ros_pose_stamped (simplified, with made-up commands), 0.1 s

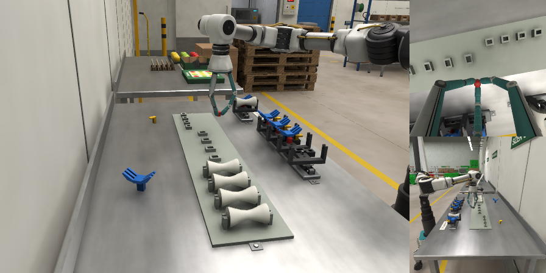R 460 -534 87, 0 0 -100, -89 -45 0, 12, tips 0 -13 199, 11 6 199, -10 6 199. Base. Camera 1128 384 438, -52 -77 -37, -84 55 2
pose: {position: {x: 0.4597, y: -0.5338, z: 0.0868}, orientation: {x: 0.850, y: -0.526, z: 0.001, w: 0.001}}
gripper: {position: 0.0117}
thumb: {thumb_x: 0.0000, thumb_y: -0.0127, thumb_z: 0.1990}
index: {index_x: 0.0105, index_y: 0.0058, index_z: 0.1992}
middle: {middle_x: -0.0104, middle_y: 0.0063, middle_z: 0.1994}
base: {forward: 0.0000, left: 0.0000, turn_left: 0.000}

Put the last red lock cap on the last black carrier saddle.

pose: {position: {x: 0.4491, y: -0.4599, z: 0.1083}, orientation: {x: 0.758, y: -0.653, z: -0.005, w: -0.003}}
gripper: {position: 0.0001}
thumb: {thumb_x: 0.0000, thumb_y: -0.0051, thumb_z: 0.1971}
index: {index_x: 0.0004, index_y: -0.0001, index_z: 0.1953}
middle: {middle_x: -0.0011, middle_y: -0.0004, middle_z: 0.1953}
base: {forward: 0.0001, left: -0.0002, turn_left: 0.000}
